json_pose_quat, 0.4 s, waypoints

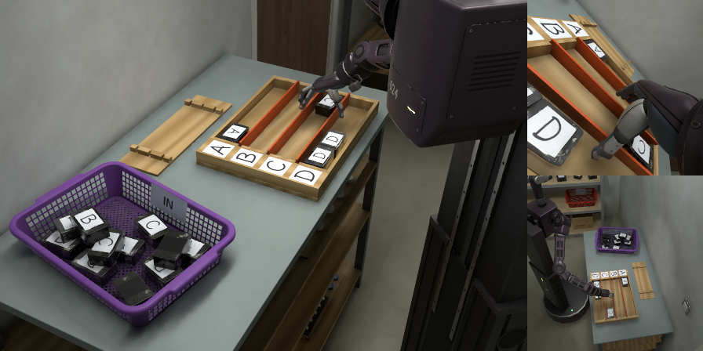R 27 -587 84, 4 -4 -100, 81 -58 5, 81, tips 12 -15 101, 18 92 103, 3 95 102, -11 95 99, -23 89 85. Base. Camera 516 708 924, -20 -77 -61, -97 25 1
{"arm": {"position": [0.027, -0.587, 0.084], "rotation": [0.026, 0.890, 0.455, 0.008], "gripper": 0.081, "thumb": [0.012, -0.015, 0.101], "index": [0.018, 0.092, 0.103], "middle": [0.003, 0.095, 0.102], "ring": [-0.011, 0.095, 0.099], "little": [-0.023, 0.089, 0.085]}, "base": [0.000, 0.000, 0.000]}

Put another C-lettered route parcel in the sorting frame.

{"arm": {"position": [0.046, -0.542, 0.085], "rotation": [0.029, 0.750, 0.661, 0.022], "index": [0.018, 0.094, 0.101], "little": [-0.024, 0.091, 0.083]}}
